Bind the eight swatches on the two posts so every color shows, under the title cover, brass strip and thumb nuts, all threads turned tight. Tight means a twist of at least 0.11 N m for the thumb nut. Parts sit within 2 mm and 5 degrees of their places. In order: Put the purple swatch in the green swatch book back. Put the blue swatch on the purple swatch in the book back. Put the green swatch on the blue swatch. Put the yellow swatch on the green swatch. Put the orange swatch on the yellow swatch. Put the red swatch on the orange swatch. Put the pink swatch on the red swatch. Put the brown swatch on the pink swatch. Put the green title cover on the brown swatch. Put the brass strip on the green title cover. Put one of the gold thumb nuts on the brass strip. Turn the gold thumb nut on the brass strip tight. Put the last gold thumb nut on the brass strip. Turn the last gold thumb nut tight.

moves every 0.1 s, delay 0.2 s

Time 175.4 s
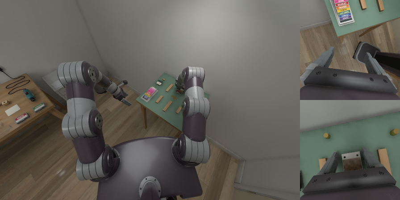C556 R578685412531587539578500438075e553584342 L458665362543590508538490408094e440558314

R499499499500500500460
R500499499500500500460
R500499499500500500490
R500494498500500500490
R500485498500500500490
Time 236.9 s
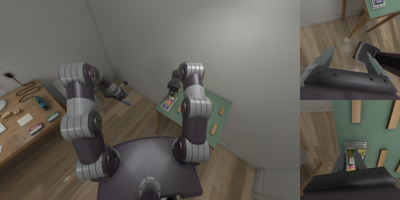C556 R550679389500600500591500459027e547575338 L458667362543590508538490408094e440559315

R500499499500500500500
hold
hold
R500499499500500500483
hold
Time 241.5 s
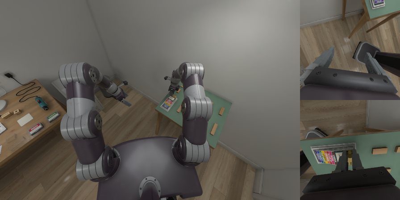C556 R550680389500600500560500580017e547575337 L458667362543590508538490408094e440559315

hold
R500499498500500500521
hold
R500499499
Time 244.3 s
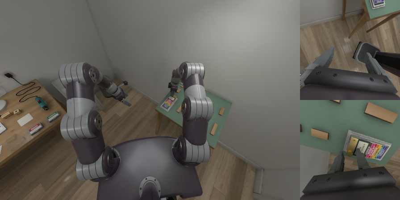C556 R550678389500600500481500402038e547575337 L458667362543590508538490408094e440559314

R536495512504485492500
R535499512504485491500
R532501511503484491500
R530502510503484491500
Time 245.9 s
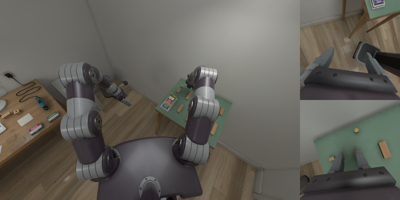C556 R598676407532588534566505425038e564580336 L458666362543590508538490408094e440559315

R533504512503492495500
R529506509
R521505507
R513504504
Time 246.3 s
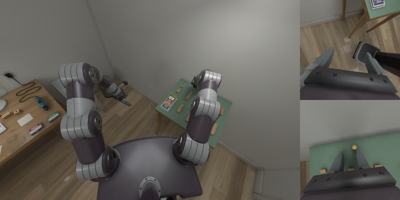C556 R613678413534583544579500438038e572587337 L458666362543590508538490408094e440559315

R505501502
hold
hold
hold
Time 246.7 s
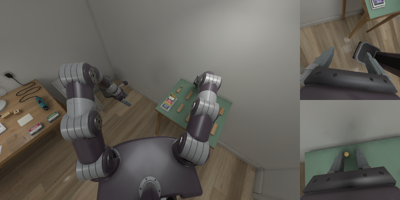C556 R619680415534583544579500439038e575592338 L458666362542590508538490408094e440559314

hold
R498502502
R497506506
R497512507
R498516506
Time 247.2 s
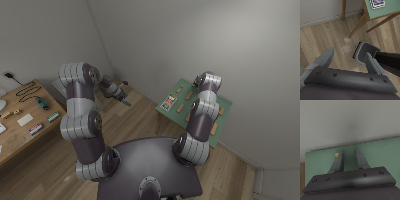C556 R619680415535583544579500439038e575593338 L458666362543590508538490408094e440559315

R499513503
R499508501
hold
hold
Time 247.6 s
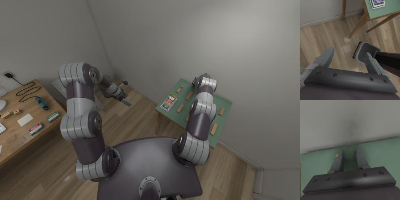C556 R618687418534583544579500439038e575600340 L458667362542590508538490408094e440559314

hold
hold
R499493499
R499486498
R499481498
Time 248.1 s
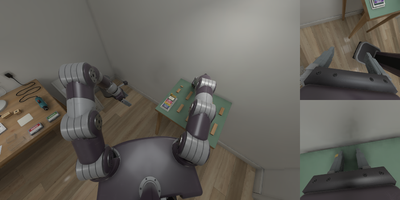C556 R618688419535583544579500439038e575601340 L458666362543590508538490408094e440559315

R498481497
R497486496
R496492496
R497496497
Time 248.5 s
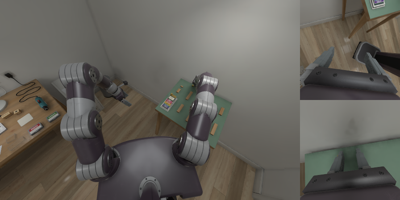C556 R618682418535583545579500439038e574596339 L458666362543590508538490408094e440559315

hold
hold
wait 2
R495499503
R490498508501500499500
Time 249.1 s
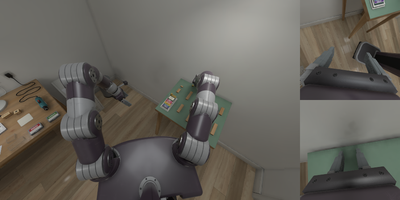C556 R617680418535583544579500439038e574593339 L458666362543590508538490408094e440559315

R486498511502500498500
R485498512502500498500
R487498510502500499500
R492498506
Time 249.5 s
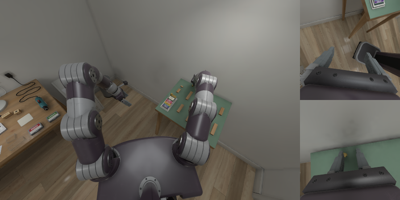C556 R614680421536582545579500438038e571595340 L458666362542590508538490408094e440559315

R495499502
hold
hold
hold
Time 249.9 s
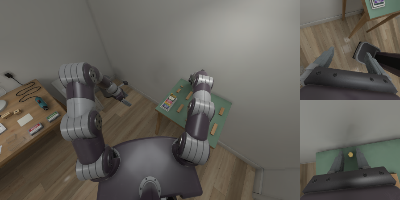C556 R610680424536581547579500438038e569596341 L458666362543590508538490408094e440559314

hold
R500503499
R501508500
R501513501
R501515502
R500513501
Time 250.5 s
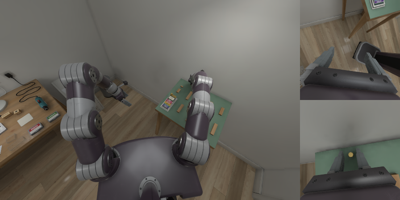C556 R610681424536581547579500439038e569598342 L458666362543590508538490408094e440559315

R500507501
R500502500
hold
hold
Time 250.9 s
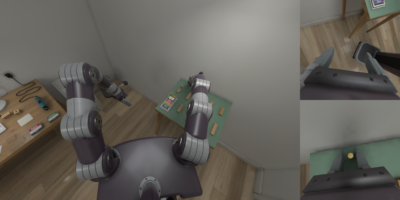C556 R611688425536581546579500438038e570605342 L458667362542590508538490408094e440559314

hold
R499499498500500500462
hold
hold
hold
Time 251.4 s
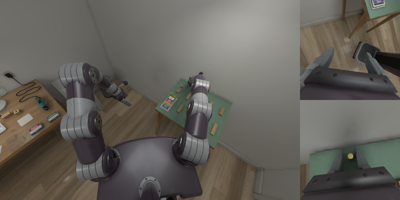C556 R611688425536581547579500438033e570605342 L458666362543590508538490408094e440559314

R499493499
R499483499
R493473494
R482466485
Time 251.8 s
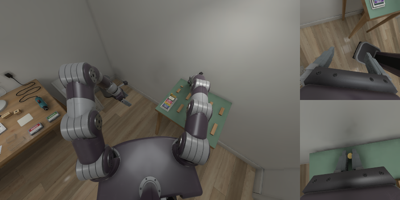C556 R611688425536581547579500438017e570604342 L458666362543590508538490408094e440559314

R472466476
R464472469
R459482466e477462483
R457489464e476470482 Le500501501
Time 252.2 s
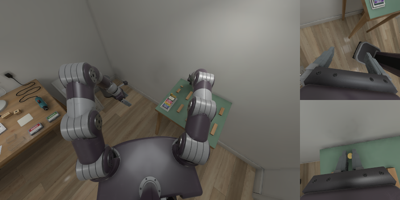C556 R605675420536580547579500439017e566588339 L458667362542590508538490408094e440559314

R456495463
R457498464
R457500463
R457500463
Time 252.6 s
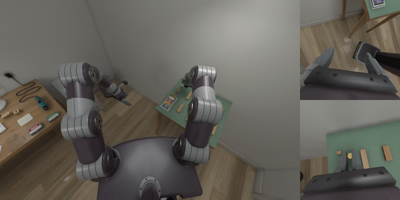C556 R587669407536580547579500439017e556574330 L458666362543590508538490408094e440559315

R458501464
R460501467
R465502470
R473505476
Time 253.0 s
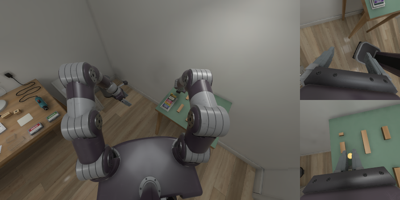C556 R570669392536580547579500438017e546570320 L458666362543590508538490408094e440559315

R481508483
R491510492
R497508497
hold
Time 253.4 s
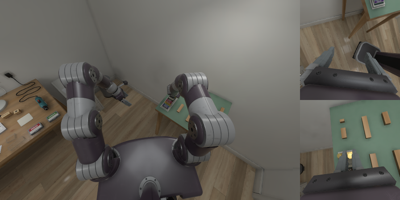C555 R558671383536581547579500438017e540569314 L458666362543590508538490408094e440559315

hold
hold
hold
R500500499
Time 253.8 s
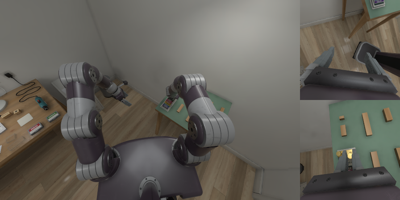C556 R557674382536581547579500438017e539570314 L458666362543590508538490408094e440559315

hold
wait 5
R501499500
R502499502
R503499503
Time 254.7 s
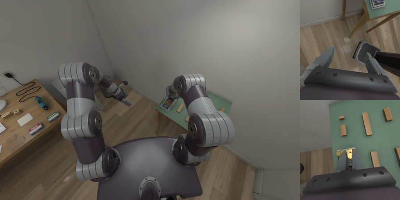C556 R557674382536581547579500438017e539571314 L458666362543590508538490408094e440559315

R504499504
R504499504
R504499504
R503499502
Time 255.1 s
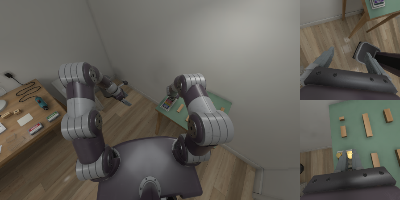C556 R558674383536581546579500438017e540571315 L458666362543590508538490408094e440559315

R501500500
R500501499
R500502499
R500502499
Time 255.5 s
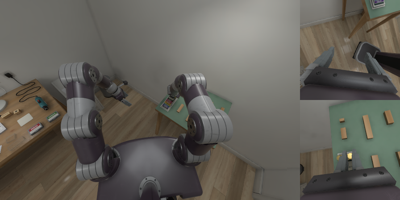C556 R559674385536581547579500438017e540571316 L458666362543590508538490408094e440559315

R500503499
R500504499
R500504499
R500504499
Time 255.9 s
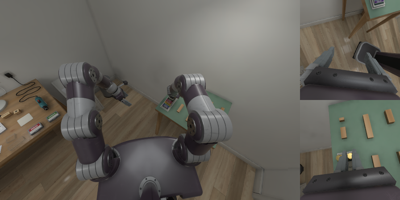C556 R559675385536581546579500438017e540573317 L458666362543590508538490408094e440559315

R500504499
R500505499
hold
R500500499
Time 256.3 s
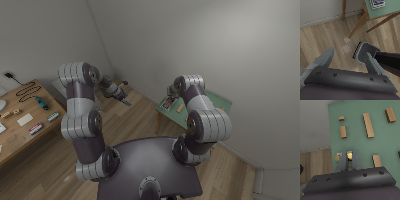C556 R559677385536581547579500438017e540574317 L458666362543590508538490408094e440559315

hold
hold
hold
hold
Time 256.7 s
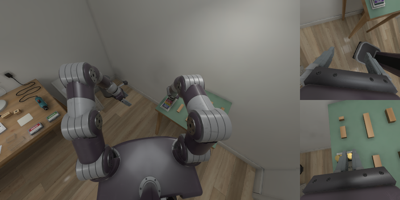C556 R559677385536581547579500438016e540574317 L458666362543590508538490408094e440559315

hold
R500500499500500500512
hold
hold
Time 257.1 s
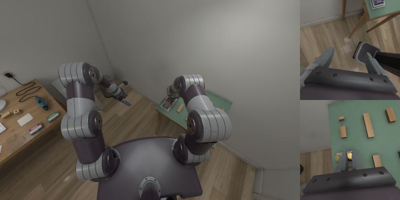C556 R559677385536581547579500438016e540574317 L458666362543590508538490408094e440559315

hold
R500499498497499501500
R500500498491496505500
R499500498487494508500
R499500499485493509500
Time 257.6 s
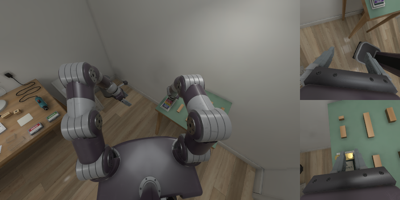C556 R559677385536582545579499439028e540573318 L458666362543590508538490408094e440559315

R499500499485493509500
R500501498486494508500
R500500498486494508500
R498499498486493509500
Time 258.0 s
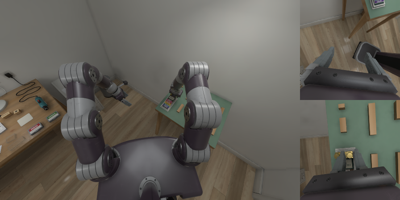C556 R559678384522593530585497447028e545566329 L458666362543590508538490408094e440559315

R497498499486492510500
R497498499485492510500
R497499499488494508500
R498499499494497504500
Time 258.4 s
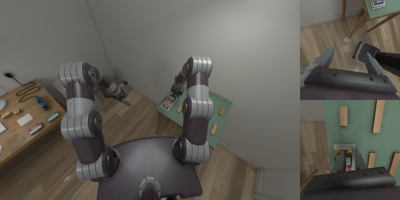C556 R558678383508599511590498456028e550566334 L458666362543590508538490408094e440559315

hold
hold
hold
hold
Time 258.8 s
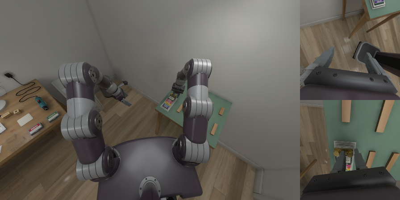C556 R558678383500600500592500461028e552569336 L458666362543590508538490408094e440559314

hold
hold
R500499499500500500481
hold
hold
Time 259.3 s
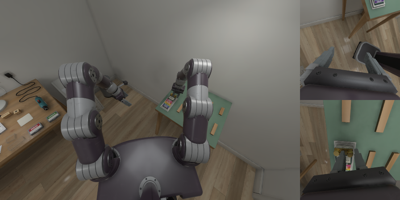C556 R558678383500600500592500461028e552569336 L458666362543590508538490408094e440559315

hold
R500499499500510500500
R500499499500531500500
R500499499500548500500
R500499499500554499500
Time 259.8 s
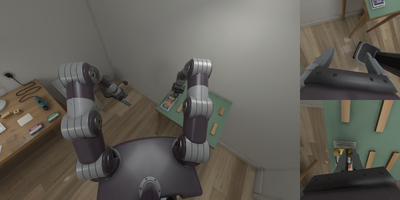C556 R558678383500600500590500456017e552569336 L458666362543590508538490408094e440559315

R500499499500554499500
R500499499500554499500
R500499499500555500500
R499499499500555500500
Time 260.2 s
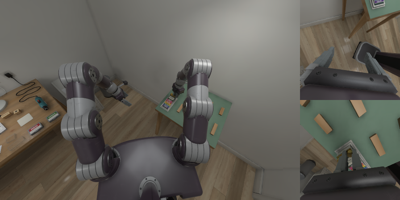C556 R558678383500600500536500407017e552569336 L458666362543590508538490408094e440559315

R499499499500554500500
R500499499500555499500
R500499499500555499500
R500499499500555500500
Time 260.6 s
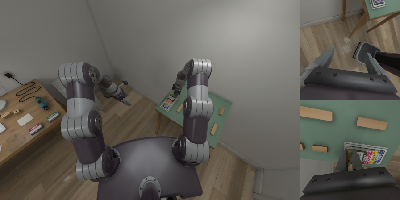C556 R558678383500600500458500409017e552570336 L458666362543590508538490408094e440559315

R499499499501555500500
R499499499501555500500
R499499499500555500500
R500499499500554500500
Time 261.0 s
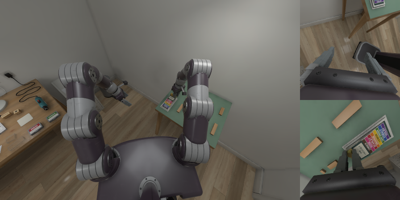C556 R558678383500600500406500467017e552570336 L458666362543590508538490408094e440559315

R500499499500554500500
R500499499500554500500
R499499499500555500500
R499499499500555499500
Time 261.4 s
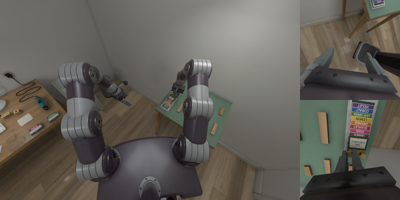C556 R558678383500600500411500545017e552570336 L458666362543590508538490408094e440559315

R499500499500555499500
R499500499501555500500
R499500499501554500500
R499500499500554500500
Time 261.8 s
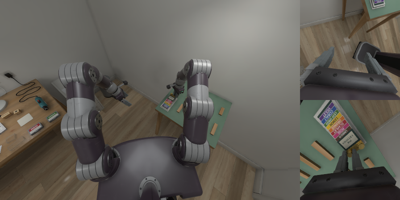C556 R558678383500600500471501596017e551570336 L458666362543590508538490408094e440559315

R499500499500545500500
R499500499500524500500
hold
hold
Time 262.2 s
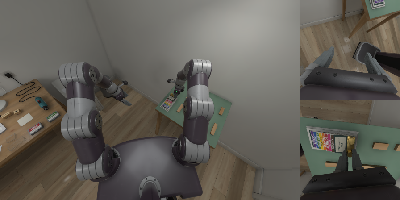C556 R558678383500600500537500593017e552570336 L458666362543590508538490408094e440559315

R499499500500478500510
R499499500500455500500
R499500499500446500500
R500499498500445501500
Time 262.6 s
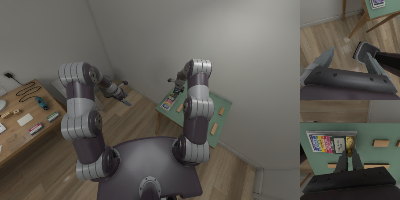C556 R558678383500600500538500592027e552570336 L458666362543590508538490408094e440559315

R500499498500445501500
R500499499500445500500
R500499499500446500500
R500499499500446500500
